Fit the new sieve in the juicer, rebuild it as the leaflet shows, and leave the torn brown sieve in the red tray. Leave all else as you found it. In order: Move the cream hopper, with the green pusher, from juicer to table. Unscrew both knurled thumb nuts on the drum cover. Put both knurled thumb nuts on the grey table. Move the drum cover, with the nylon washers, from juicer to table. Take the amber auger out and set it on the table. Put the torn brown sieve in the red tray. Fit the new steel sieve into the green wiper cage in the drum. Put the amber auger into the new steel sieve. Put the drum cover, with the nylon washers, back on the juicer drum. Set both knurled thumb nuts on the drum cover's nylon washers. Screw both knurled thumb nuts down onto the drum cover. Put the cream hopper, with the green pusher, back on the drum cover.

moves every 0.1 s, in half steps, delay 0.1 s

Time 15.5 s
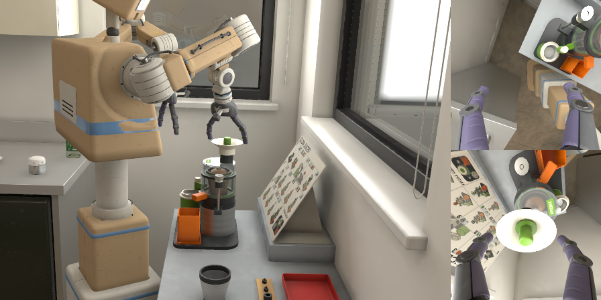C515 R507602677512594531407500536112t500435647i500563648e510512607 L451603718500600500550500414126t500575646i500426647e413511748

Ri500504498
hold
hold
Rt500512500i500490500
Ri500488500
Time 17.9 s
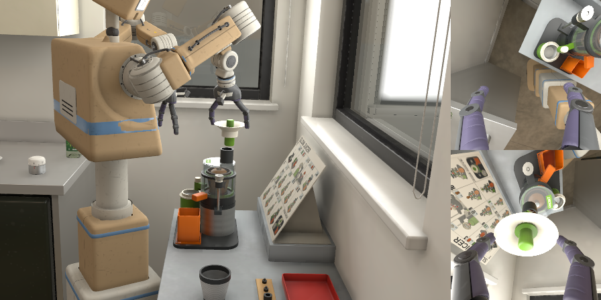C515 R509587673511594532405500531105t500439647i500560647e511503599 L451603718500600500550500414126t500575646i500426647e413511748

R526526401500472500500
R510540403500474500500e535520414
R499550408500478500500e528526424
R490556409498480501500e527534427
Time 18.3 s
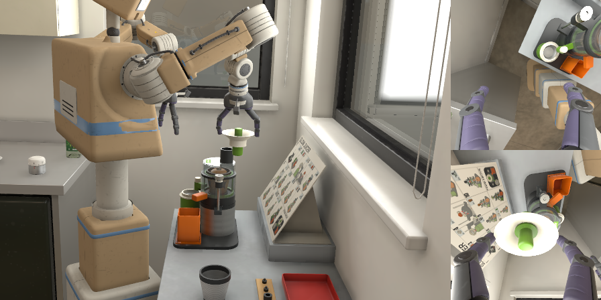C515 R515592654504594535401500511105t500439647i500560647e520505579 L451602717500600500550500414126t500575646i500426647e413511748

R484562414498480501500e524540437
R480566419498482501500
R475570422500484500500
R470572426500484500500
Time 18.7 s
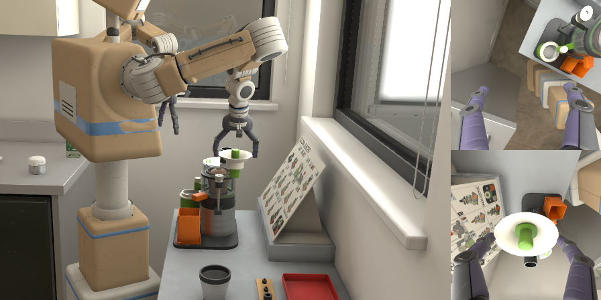C515 R513606635499594535400500497105t500439647i500560647e525514564 L451602717500600500550500414126t500575646i500426647e413511748

R465574429499484498500e515572448
R462574432499484498500e509580447
R460574433500486500500e501588443
R459574438498486501500e494582446 Le504502499
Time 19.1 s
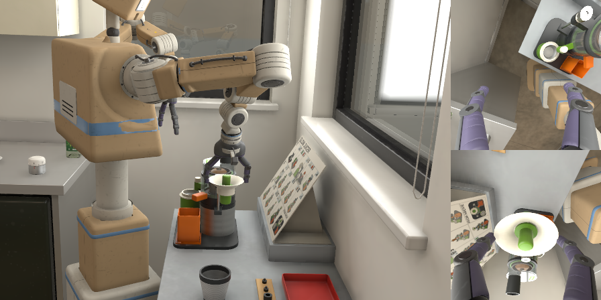C515 R506623620495594534401501484105t500439647i500560647e528529552 L451602717500600500550500414126t500575646i500426647e413511748

R457578439498486501500e486584446
R457576442500488500500
R454576445500488500500e472574446
R452578446500486500500e467570450
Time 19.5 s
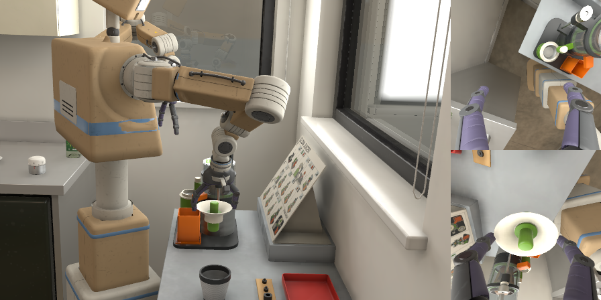C515 R497640606491594533403500475105t500439647i500560647e526547540 L451602717500600500550500414126t500575646i500426647e413511748

R452578448502486499500e465560461
R451578451502486499500e468550469
R453576455500486500500e466552473
R461566462500488500500
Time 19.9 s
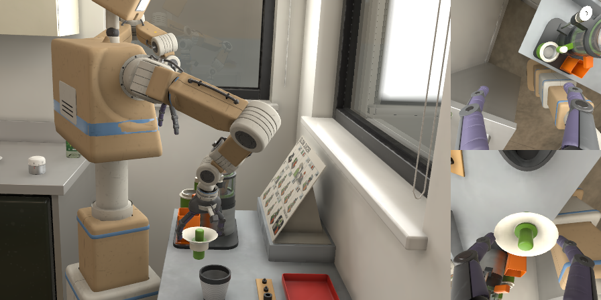C515 R487657595488594532406500465105t500439647i500560647e519560531 L451602717500600500550500414126t500575646i500426647e413512748

R471554476
R482546488
R492536496500498500500
R497530500
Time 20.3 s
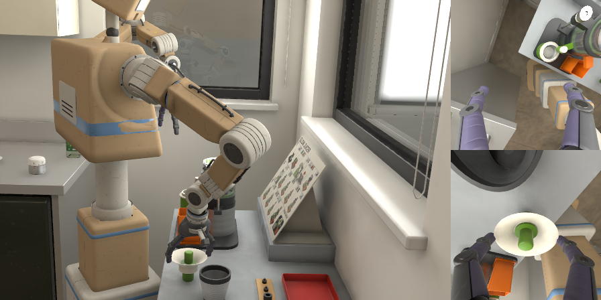C515 R481671589486594531408500460105t500439647i500560647e514569529 L451602717500600500550500414126t500575646i500426647e413512748

R498524501
R496518501
R498512501
R499510498
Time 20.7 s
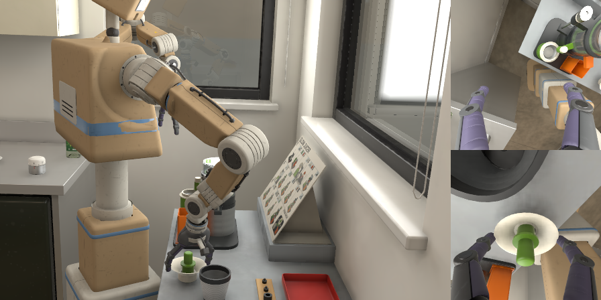C515 R481677589486594531409500459105t500439647i500560647e513573531 L451602717500600500550500414126t500575646i500426647e413512748

R499506498
hold
hold
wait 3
Rt500503500i500495501 L505500497500498500500t500488500i500512500
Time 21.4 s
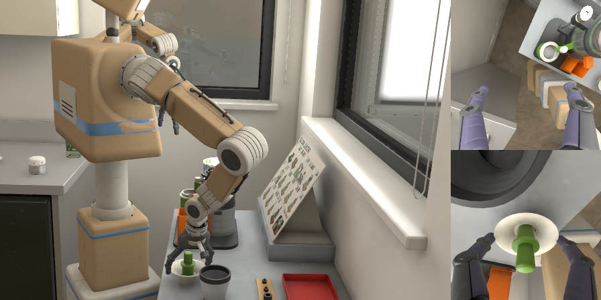C515 R481679589486594531409500459104t500439647i500561647e513574532 L451602717500600500550500414126t500575646i500426647e413512748

Rt500499500i500499500 L513500494
R498498501t500498500i500502500 L517500493500496500500t500489499i500511499e519496489
R498494501t500496500i500504500 L518502495t500493499i500510499e519496489
R497482500t500494500i500506500 L521504492500496500500t500494500i500512500
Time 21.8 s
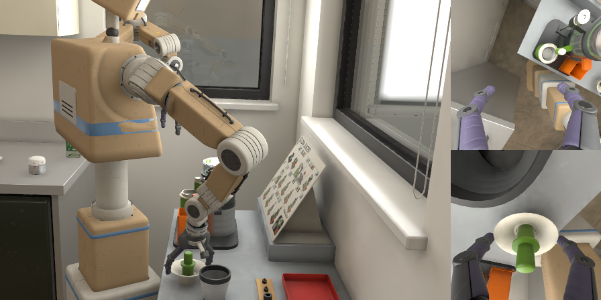C515 R481679589486594531409500459107t500437646i500562647e513574532 L454603716499600500552500414107t500562646i500438647e416511747

R498466501500502500500i500504500 L528504490500496500500t500495500i500512500
R500454507499510498500t500498500 L531504488500496497500t500494500i500513500
R501446516496518498500t500507500i500495500 L535506488500496497500t500493500i500512500
R504440527492528499500t500514500i500489500 L538506488499494498500t500492500i500512500
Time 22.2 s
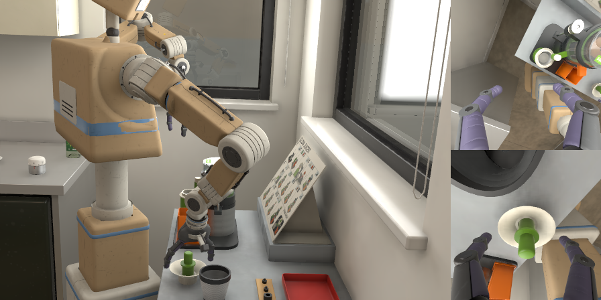C515 R481673590487594531407500462119t500432646i500567647e513571530 L460604714499600500554500416085t500555646i500453646e422512744

R507438534490534497500i500489500 L535506488t500492500i500512500
R509436545489536498500i500489499e543486572 L538508488502496499500t500492500i500512500
R511440554490536500500t500503500i500489500e555480610 L538508488502496499500t500492500i500510500
R515444556490536500500t500503500i500488500e553472634 L538508488499496498500t500491500i500505500
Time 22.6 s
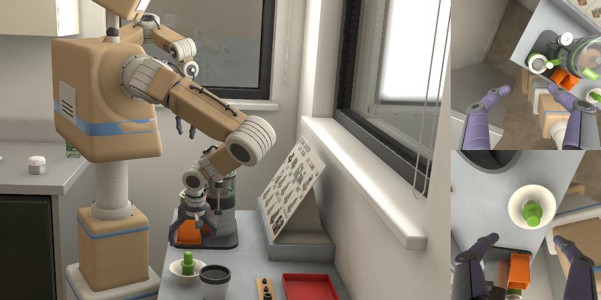C515 R483659597495596528401500485093t500445647i500555647e519568537 L469606711500600500557500418061t500544646i500467647e429514740

R516444557488534501500t500506499i500488500 L538508488499496498500t500488500i500503500
R517448559488532501500t500508500i500488500 L535508488t500488500i500502500
R519448558487532499500t500508500i500488500 L535508488502496499500t500496499i500510498
R517448559487532499500t500508500i500488500 L537508486t500482494i500531488
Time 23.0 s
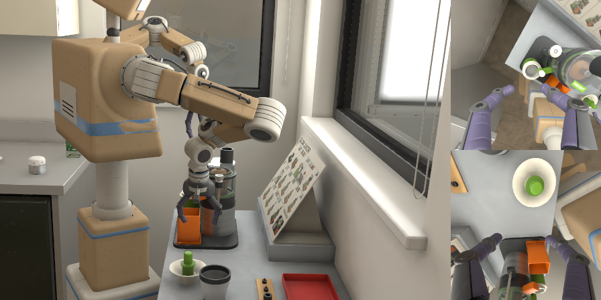C515 R487648610501598522401499511072t500452646i500541647e528560565 L478609709499600500559500419042t500531646i500473647e436516734

R515448560488532501500t500507500i500489500 L537510486499496498500t500492498i500510497
R516448562492532503500t500509500i500495500e490424573 L537510486499496498500t500501502i500489503
R518450563492532503500t500512500i500496500e489424561 L537512486i500481506
R519452562492530503500t500508500i500499500 L537512486502496499500
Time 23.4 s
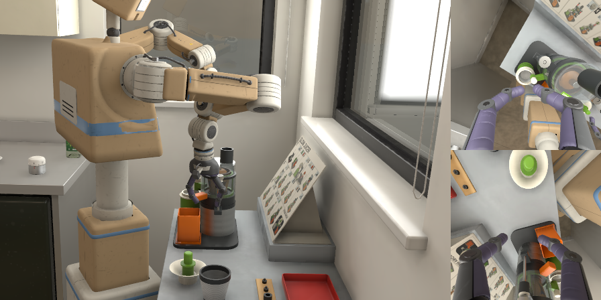C515 R491637622505599514406500534050t500462646i500528647e527545586 L487611706499600500562500421019t500522644i500486643e443519728

R518452561492528503500t500502499i500493498 L534512486
R518454561493528505500t500504500i500499500e484458533 L530512487
R518454563493530505500t500504499i500496499e479448537 L525512490500498497500
R518456563493530505500t500507499i500493499e474458540 L518512495
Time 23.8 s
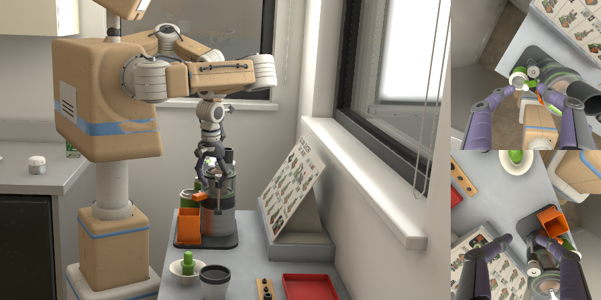C515 R496627636504600507416500554038t500469646i500524646e523534596 L495615704499600500563500422036t500527646i500474646e449522721

R515460560495530506500t500501500i500502500e475474537 L514514495500498500500
R513470550496526505500i500504501e477478531 L511514495500498500500
R511484536497520502500e478480528 L508510494
R508492526498514501500e483490521 L504508495
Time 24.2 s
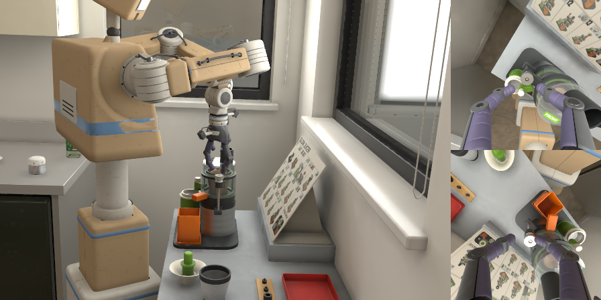C515 R500619650501600501431500572035t500473646i500525646e516525605 L499618703499600500564500424036t500527646i500474646e452526717

R504498517498510501500 L499506496
R502506506 L497506500
R498510501 L497504500
R499506498 L497502500
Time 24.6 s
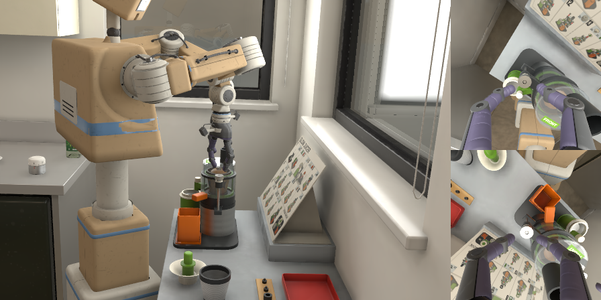C515 R501619653500600499435501576036t500473646i500526647e515526607 L500620702500600500564500423036t500527646i500474646e452527717

R499502498
hold
hold
hold
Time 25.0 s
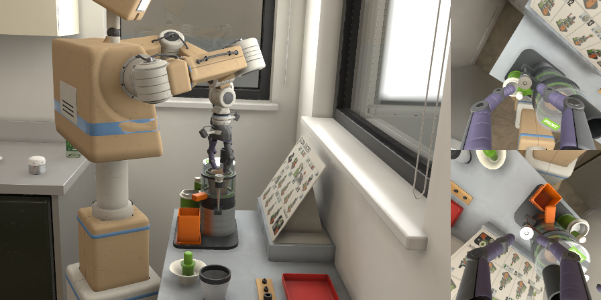C515 R501621653500600500435500576036t500473646i500526647e515526608 L500621702500600500564500423036t500527646i500474646e452527717

hold
L494496499
hold
hold
L496498498
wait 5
R496506498t500501500 L498508501
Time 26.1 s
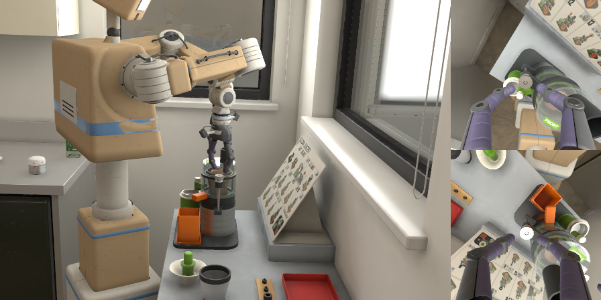C515 R501621653500600500435500576036t500473646i500526647e515526608 L500621702500600500564500423036t500527646i500474646e452527717

R496516498 L500518503
R497522500 L498522501
R500522500502502499500 L500518500
R497516500 L499516498
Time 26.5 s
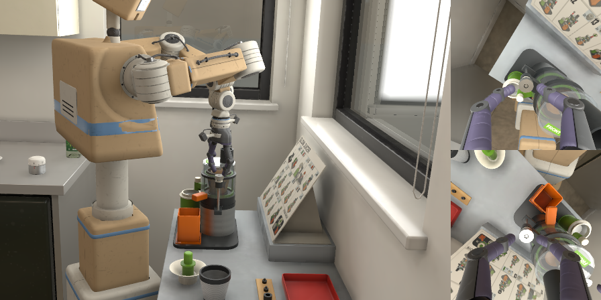C515 R501624653500600499435501576036t500474646i500526647e515529608 L500624703500600500564500423036t500527646i500474646e453530717

R496510498t500505500i500494500 L496510498t500494500i500505501
Rt500501500i500498500 L497504500i500511501
Rt500505499i500492498 Lt500494500i500510500
Rt500504500i500495500 Lt500494500
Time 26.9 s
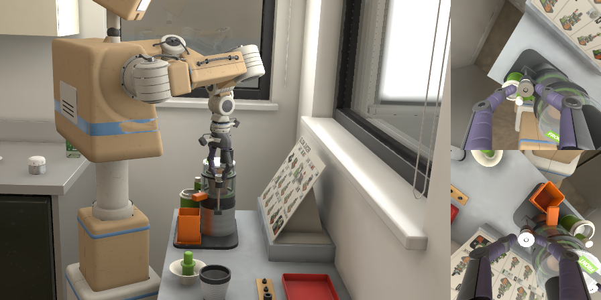C515 R501627653500600500436500577030t500477646i500523647e515531609 L500627703500600500564500423028t500522646i500478647e453532716

R499498498 Lt500496499i500505498
Rt500499500i500499500 Lt500493497i500512496
Rt500504498i500492497 L496498498t500489495i500518493
Rt500508497i500486495 Li500518493
R498498497500492500500t500509497i500485494 L496496498500492500500t500488496i500518493
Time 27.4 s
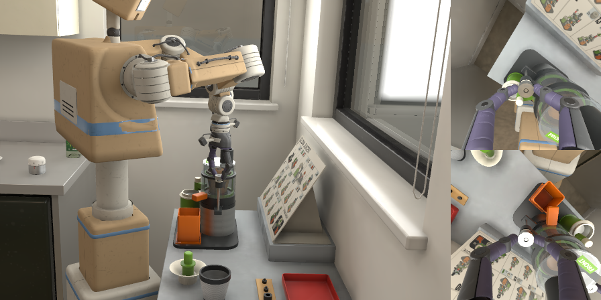C515 R501627653500600500436500577025t500479645i500520646e515531609 L500627703500600500564500423023t500520646i500480647e453532716

R498498497500450500500t500510497i500484494 L496496498500450500500
R499496498500406500500 L496496498500406500500
R499496498500384500500e489474508 L496496498500384500500
R498496497500378500500 L498496497500380500500
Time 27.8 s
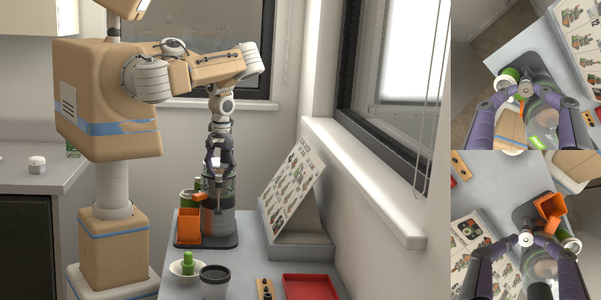C515 R501627653500600500408500540023t500480645i500519646e515529609 L500627703500600500592500461023t500520646i500481647e453534717

R498496497500380500500 L498496497500380500500e502512496
R499496498500380500500t500507498i500489496 L498496497500380500500t500492497i500514495
R498498497500378500500t500503499i500496499 L499496498502380499500t500497499i500505499e503508498
R496498498500396500500t500499500i500501500e492490506 L499496498502396499500t500501500i500499500
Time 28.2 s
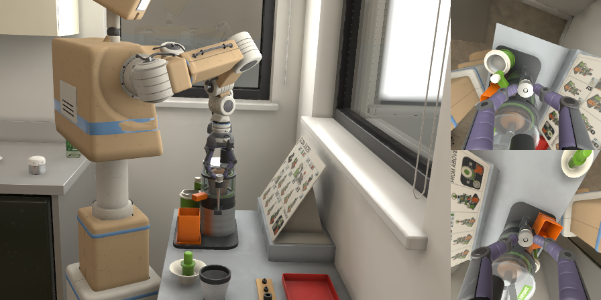C515 R501627653500600500412500453023t500479645i500519646e512523611 L500627703500600500588500547023t500520646i500480647e453537718

R496496498500478500500t500497500i500504500 L500496497500478500500t500504500i500497500
R499498498500570500500 L498498497500570500500t500506500i500496499
R500498497500610500500 L498498497500610500500i500496499
R498498497500620500500i500502500 L496496498500618500500i500497499
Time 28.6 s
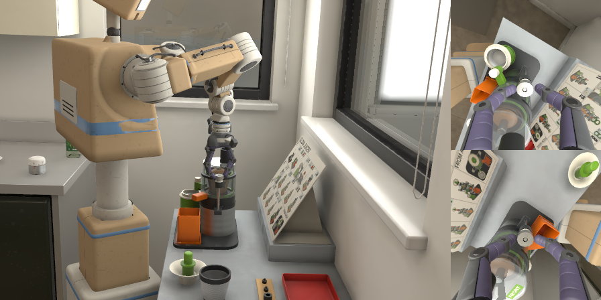C515 R501627653500600500410500457030t500476646i500522646e512524611 L500627703500600500590500543032t500525646i500476647e453537718

R498498497500620500500t500499500i500502500 L497496500500618500500i500499500
R497498500500620500500t500504501i500497501 L496498498500620500500t500495500i500506500
R499498498500618500500e508524494 L496498498500620500500i500510500
R499496498500610500500t500504500 L497496500500610500500t500495500i500505500
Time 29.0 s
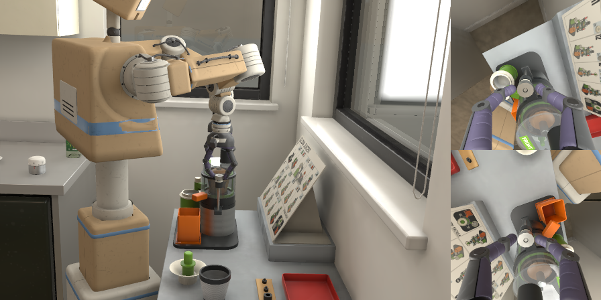C515 R501627653499600500410500544029t500478646i500523646e515531609 L500627703500600500590500457030t500523646i500477647e453532716

R497496500500570500500t500501500i500499500 L497496500499570498500t500495500i500499500
R499498498499518498500t500505498i500493498 L497496500499518498500t500496499i500506498
R497498500499454498500t500509497i500487496 L497496500500454500500t500493497i500513495
R496498498500406500500t500511496i500483494 L497498500500406500500t500490496i500518494
